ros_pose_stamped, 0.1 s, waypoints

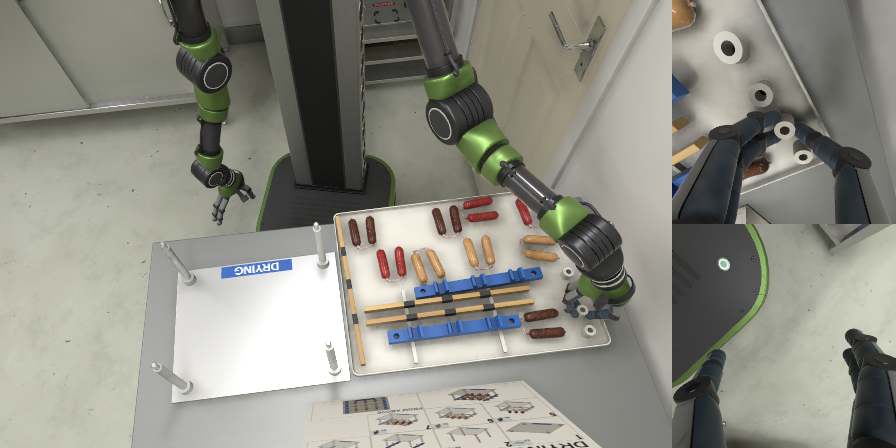R 146 -272 412, 14 -10 -99, 81 -57 17, 126, tips 0 -75 146, 12 74 147, -12 74 147. L 531 658 803, 3 -2 -100, 36 93 -1, 11, tips 0 18 145, 12 -11 147, -12 -8 146. Base. Camera 959 277 1820, -49 -13 -87, -15 99 -6
right_pose: {position: {x: 0.1459, y: -0.2722, z: 0.4123}, orientation: {x: 0.884, y: 0.459, z: 0.040, w: 0.075}}
right_gripper: {position: 0.1261}
right_thumb: {thumb_x: 0.0000, thumb_y: -0.0749, thumb_z: 0.1456}
right_index: {index_x: 0.0115, index_y: 0.0737, index_z: 0.1467}
right_middle: {middle_x: -0.0115, middle_y: 0.0737, middle_z: 0.1467}
left_pose: {position: {x: 0.5307, y: 0.6576, z: 0.8034}, orientation: {x: 0.181, y: 0.983, z: -0.007, w: 0.017}}
left_gripper: {position: 0.0107}
left_thumb: {thumb_x: 0.0000, thumb_y: 0.0180, thumb_z: 0.1446}
left_index: {index_x: 0.0115, index_y: -0.0113, index_z: 0.1471}
left_middle: {middle_x: -0.0115, middle_y: -0.0084, middle_z: 0.1465}
base: {forward: 0.0000, left: 0.0000, turn_left: 0.000}

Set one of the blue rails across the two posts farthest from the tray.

right_pose: {position: {x: 0.1461, y: -0.2721, z: 0.4127}, orientation: {x: 0.885, y: 0.457, z: 0.041, w: 0.077}}
right_thumb: {thumb_x: 0.0000, thumb_y: -0.0748, thumb_z: 0.1456}
right_index: {index_x: 0.0115, index_y: 0.0736, index_z: 0.1468}
right_middle: {middle_x: -0.0115, middle_y: 0.0736, middle_z: 0.1468}
left_pose: {position: {x: 0.5430, y: 0.6875, z: 0.8039}, orientation: {x: 0.178, y: 0.984, z: -0.003, w: 0.013}}
left_gripper: {position: 0.0000}
left_thumb: {thumb_x: 0.0000, thumb_y: 0.0020, thumb_z: 0.1376}
left_index: {index_x: 0.0115, index_y: 0.0078, index_z: 0.1391}
left_middle: {middle_x: -0.0115, middle_y: 0.0066, middle_z: 0.1395}
